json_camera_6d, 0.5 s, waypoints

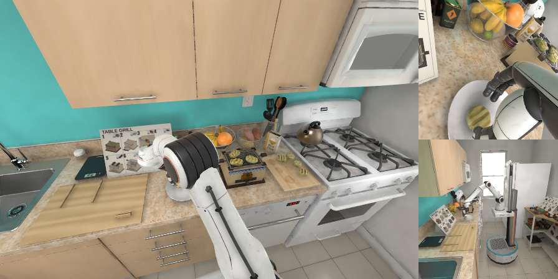R -166 232 906, 1 82 57, 83 -32 46, 68, tips 21 22 176, 34 112 178, 9 111 178, -14 57 93, -30 55 84. Base. Camera 760, 0 -81 -58
{"arm": {"position": [-0.166, 0.232, 0.906], "rotation": [-0.558, -0.468, 0.685, 0.830, -0.322, 0.456], "gripper": 0.068, "thumb": [0.021, 0.022, 0.176], "index": [0.034, 0.112, 0.178], "middle": [0.009, 0.111, 0.178], "ring": [-0.014, 0.057, 0.093], "little": [-0.030, 0.055, 0.084]}, "base": [0.000, 0.000, 0.000]}

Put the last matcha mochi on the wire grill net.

{"arm": {"position": [-0.180, 0.241, 0.906], "rotation": [-0.735, -0.382, 0.560, 0.678, -0.424, 0.601], "gripper": 0.065, "thumb": [0.021, 0.024, 0.176], "index": [0.034, 0.109, 0.178], "middle": [0.009, 0.109, 0.178], "ring": [-0.014, 0.057, 0.094], "little": [-0.030, 0.055, 0.085]}, "base": [0.000, 0.000, 0.000]}
